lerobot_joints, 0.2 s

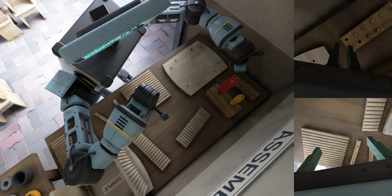R joints 143 42 -86 123 -69 96 -98, 403 -156 200, 0 0 -100, 0 -100 0, 110. L joints 130 30 -99 59 79 -78 51, 726 315 95, 29 20 -94, 36 -93 -8, 18. Torso joints 301. Base. Camera 512 -296 880, -21 27 -94, 88 47 -6
{"right_j1.pos": 142.9, "right_j2.pos": 42.2, "right_j3.pos": -86.0, "right_j4.pos": 122.5, "right_j5.pos": -69.0, "right_j6.pos": 96.4, "right_j7.pos": -98.0, "right_grip.pos": 100, "left_j1.pos": 129.5, "left_j2.pos": 30.3, "left_j3.pos": -98.9, "left_j4.pos": 59.3, "left_j5.pos": 78.8, "left_j6.pos": -78.4, "left_j7.pos": 51.3, "left_grip.pos": 16, "t1.pos": 300.8, "forward.pos": 0.0, "left.pos": 0.0, "turn_left.pos": 0.0}

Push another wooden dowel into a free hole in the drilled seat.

{"right_j1.pos": 142.9, "right_j2.pos": 42.2, "right_j3.pos": -86.0, "right_j4.pos": 122.5, "right_j5.pos": -69.0, "right_j6.pos": 96.3, "right_j7.pos": -98.0, "right_grip.pos": 100, "left_j1.pos": 126.0, "left_j2.pos": 24.5, "left_j3.pos": -95.3, "left_j4.pos": 44.8, "left_j5.pos": 81.0, "left_j6.pos": -72.8, "left_j7.pos": 39.5, "left_grip.pos": 16, "t1.pos": 300.8, "forward.pos": 0.0, "left.pos": -0.1, "turn_left.pos": 0.0}
